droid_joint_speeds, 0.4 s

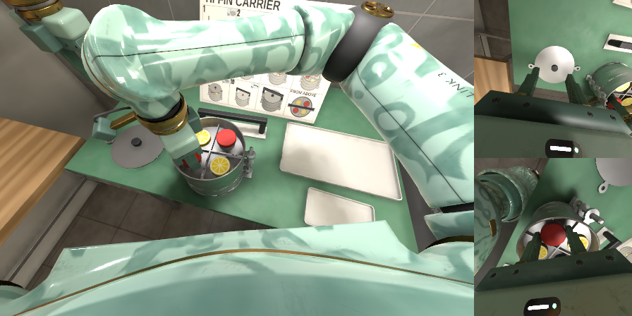R joints 101 -4 -84 104 132 -118 29, 332 88 125, 0 0 -100, 88 48 0, 48. L joints 123 50 -102 95 143 -115 60, 518 288 196, 0 0 -100, -36 -93 0, 52. Torso joints 270. Base. Camera 157 -5 435, 46 -4 -89, -8 -100 0

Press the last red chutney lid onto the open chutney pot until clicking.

[-0.01, 0.00, -0.01, -0.01, -0.01, 0.01, -0.01, 0.69, 0.00, 0.00, 0.00, 0.00, 0.00, 0.00, 0.00, 0.52, -0.001, 0.000, 0.000, 0.000]
